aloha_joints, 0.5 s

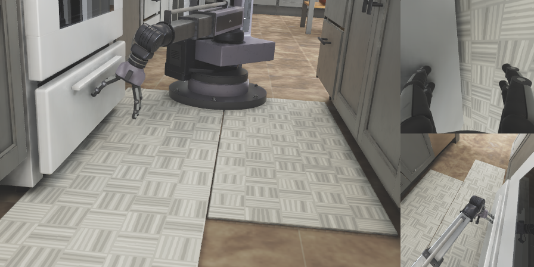R joints 62 137 183 -25 -83 -105, 357 -779 172, -30 -31 -90, 64 64 -43, 126, tips 18 -76 146, 18 74 147, -18 74 147, -18 -76 145. Torso joints 65. Camera 1715 -1577 630, -71 62 -33, 64 77 5
[1.074, 0.137, 0.183, -0.429, -1.447, -1.832, 1.00, 0.018, -0.076, 0.146, 0.018, 0.074, 0.147, -0.018, 0.074, 0.147, -0.018, -0.076, 0.145, 0.065]

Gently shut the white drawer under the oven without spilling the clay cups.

[1.092, 0.139, 0.185, -0.435, -1.439, -1.844, 1.00, 0.019, -0.084, 0.142, 0.018, 0.074, 0.147, -0.018, 0.074, 0.147, -0.018, -0.086, 0.142, 0.065]
